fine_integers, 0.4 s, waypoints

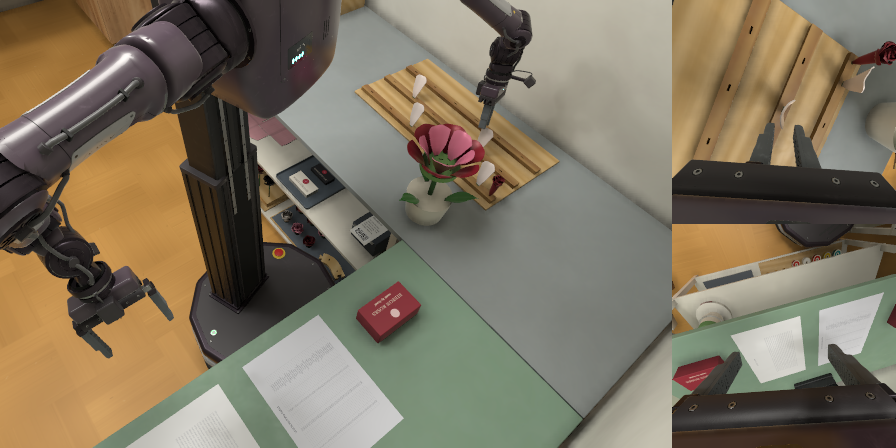R 70 -449 959, 42 0 -91, 42 89 19, 110. L 385 588 860, 15 -28 -95, -5 -96 28, 24. Base. Camera 510 -612 1822, -25 54 -81, 85 52 8
7008,-44932,95925,6490,26377,1388,11000,38483,58837,85974,28491,-397,2190,2360,0,0,0

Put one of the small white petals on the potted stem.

7021,-44919,95925,6491,26380,1384,11000,38906,57953,82719,28568,-284,2252,2360,0,4,-1
